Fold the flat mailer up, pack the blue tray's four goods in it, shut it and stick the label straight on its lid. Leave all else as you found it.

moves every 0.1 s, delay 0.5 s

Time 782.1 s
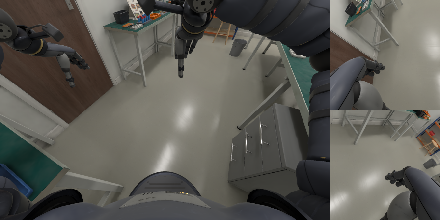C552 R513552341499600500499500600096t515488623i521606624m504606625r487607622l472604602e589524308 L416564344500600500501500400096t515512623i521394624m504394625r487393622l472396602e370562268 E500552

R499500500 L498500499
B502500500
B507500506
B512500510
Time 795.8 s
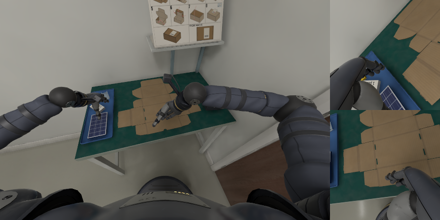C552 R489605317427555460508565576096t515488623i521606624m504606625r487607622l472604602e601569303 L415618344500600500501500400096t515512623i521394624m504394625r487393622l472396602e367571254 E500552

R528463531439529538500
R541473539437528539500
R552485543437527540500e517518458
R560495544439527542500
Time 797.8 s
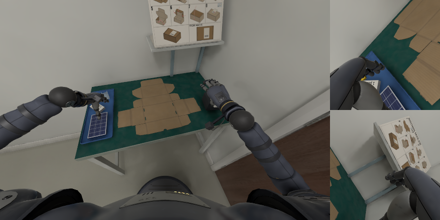C552 R556602351508572569455441567096t515488623i521606624m504606625r487607622l472604602e610613246 L415618344500600500501500400096t515512623i521394624m504394625r487393622l472396602e367571254 E500552

R502512486490501505500e497502493
R502508490493501503500e498501495
R501504495496501502500e499501498
R500501498
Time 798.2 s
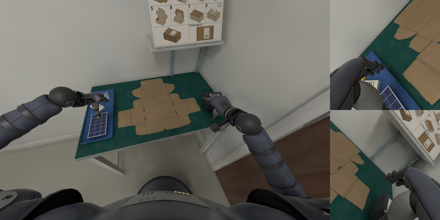C552 R559615341498590543470458586096t515488623i521606624m504606625r487607622l472604602e607617239 L415618344500600500501500400096t515512623i521394624m504394625r487393622l472396602e367571254 E500552

hold
hold
L501500500
L506502500500502500500
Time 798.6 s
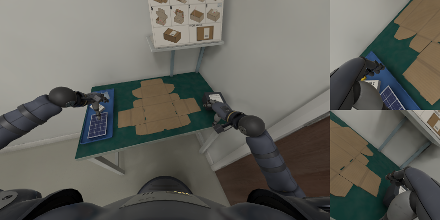C552 R560621335492595530475469592096t515488623i521606624m504606625r487607622l472604602e605618235 L415618344500600500501500400096t515512623i521394624m504394625r487393622l472396602e367571254 E500552

L517506499501505501500e505513505
L531510497503509501500e509524506
L544513494505512501500e514534506
L553513492508512500500e519542505
L557510489510512499500e525548502
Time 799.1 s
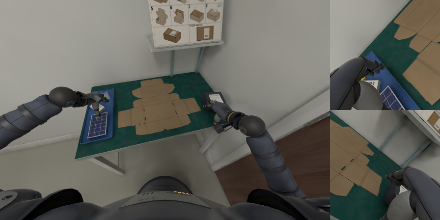C552 R560621334492595530475469592096t515488623i521606624m504606625r487607622l472604602e605618235 L415618344500600500501500400096t515512623i521394624m504394625r487393622l472396602e367571254 E500552

L555504486510510498500e529551497
L549498485511507497500e532548492
L540494486511504497500e532543487
L529492488509501497500e528536485
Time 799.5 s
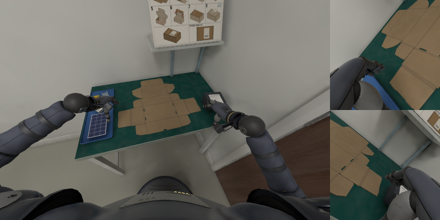C552 R560621334492595530475469592096t515488623i521606624m504606625r487607622l472604602e605618235 L430623342499600505486505401096t515512623i521394624m504394625r487393622l472396602e370581256 E500552

L519493491507500497500e523526487
L511495494504499497500e515516490
Le507508495
L501500499500500500500
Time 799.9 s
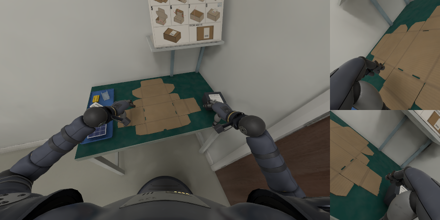C552 R560620334492595530475469592096t515488623i521606624m504606625r487607622l472604602e605618235 L453623337504598521474521406096t515512623i521394624m504394625r487393622l472396602e382602255 E500552

hold
hold
hold
Lt507496501i500497499m500499500
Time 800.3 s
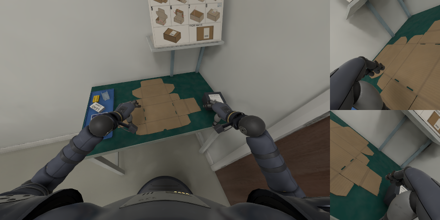C552 R560621334492595530475469592096t515488623i521606624m504606625r487607622l472604602e605618235 L460621334508595530476531408096t515512623i521394624m504394625r487393622l472396602e392614250 E500552

Lt537473501i501491496m500491499r500496499
Lt558443487i503475486m500478495r498487495l497496497
Lt551418467i505469479m500461483r496472485l494491493
Lt512411453i505470475m500464479r496469480l490484486
Lt487436462i503484485r497478484l491484485
Li501496496m500491491r499491492l494492492
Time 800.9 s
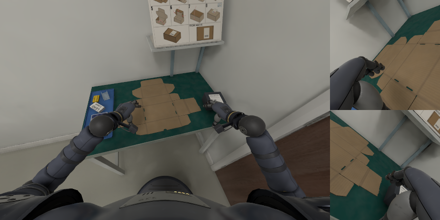C552 R560620334492595530475469592096t515488623i521606624m504606625r487607622l472604602e605618235 L461621334508595530476531408096t516511623i521394624m504394625r487393622l472396602e393614250 E500552

Lt488490496i501499499m501499499l497497497
Lt492502506i501509508m500525517r500513510l499501501
Lt490511513i502519515m501583517r503557520l502525513
Lt484517516i502526518m501607477r506597494l511567505
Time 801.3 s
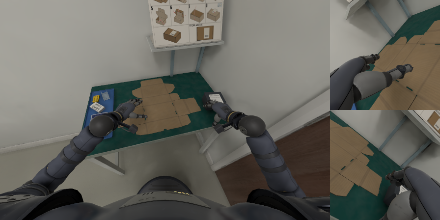C552 R560620334492595530475469592096t515488623i521606624m504606625r487607622l472604602e605618235 L460621334508595530476531408057t580432595i526363605m504356611r484367609l467389598e393614250 E500552

Lt478518512m501581446r506588452l516578472
Lt482512506i501511506m501533445r504548439l512554453
Lt489506502i500507503l507517459
Lm500500492l503500484
